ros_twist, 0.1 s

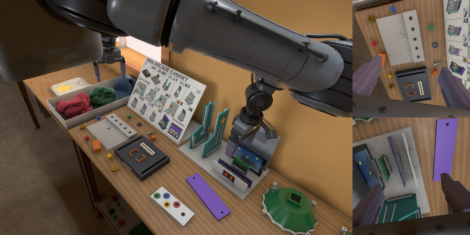R 444 -313 193, -3 3 -100, -100 7 3, 94. L 300 260 281, 0 0 -100, 92 -39 0, 94. Base. Camera -122 -534 728, 58 55 -60, 71 -70 6

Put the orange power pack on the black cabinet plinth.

right_twist: {linear: {x: 0.017, y: 0.010, z: 0.000}, angular: {x: -0.13, y: -0.01, z: 0.15}}
right_gripper: {position: 0.094}
left_twist: {linear: {x: 0.000, y: 0.000, z: 0.000}, angular: {x: 0.00, y: 0.00, z: 0.00}}
left_gripper: {position: 0.094}
cmd_vel: {linear: {x: 0.000, y: 0.000}, angular: {z: 0.00}}
